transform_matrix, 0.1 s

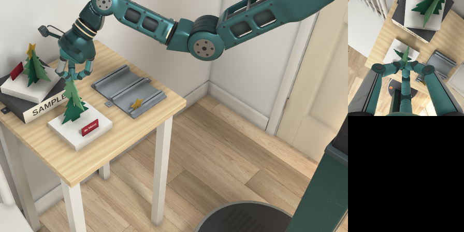R 579 340 195, 24 7 -97, 1 -100 -6, 0, tips 0 -11 152, 4 2 151, -3 2 150. Base. Camera -209 861 983, 44 -55 -71, -73 -68 7
matrix: 0.970 0.012 0.241 0.579 -0.004 -0.998 0.065 0.340 0.242 -0.064 -0.968 0.195; gripper: 0.000; thumb: 0.000 -0.011 0.152; index: 0.004 0.002 0.151; middle: -0.003 0.002 0.150
base: 0.000 0.000 0.000

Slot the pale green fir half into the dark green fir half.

matrix: 0.970 0.013 0.241 0.579 -0.004 -0.998 0.066 0.339 0.242 -0.065 -0.968 0.190; gripper: 0.027; thumb: 0.000 0.013 0.136; index: -0.023 -0.013 0.126; middle: 0.022 -0.012 0.128
